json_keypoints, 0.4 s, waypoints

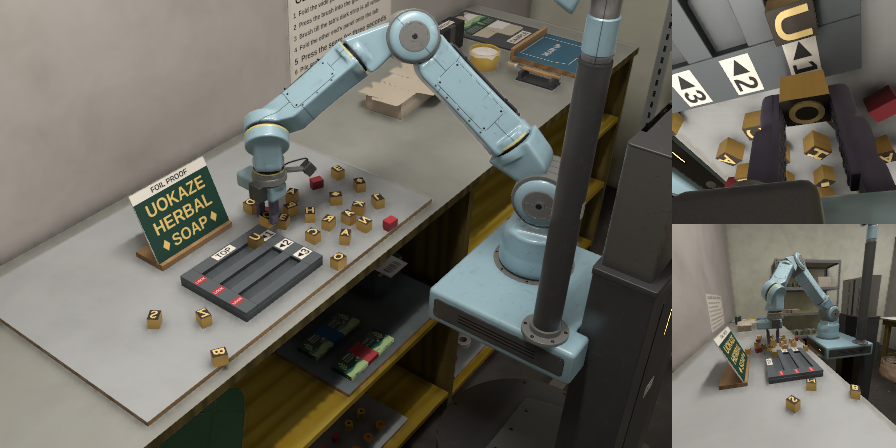R 489 338 88, -1 0 -100, 100 -7 -1, 26. Camera -496 1366 1064, 51 -64 -57, -78 -62 0
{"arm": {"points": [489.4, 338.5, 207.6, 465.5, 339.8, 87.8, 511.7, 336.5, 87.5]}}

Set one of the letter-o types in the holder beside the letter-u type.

{"arm": {"points": [490.7, 394.4, 200.9, 480.5, 394.3, 80.9, 500.5, 394.1, 80.9]}}
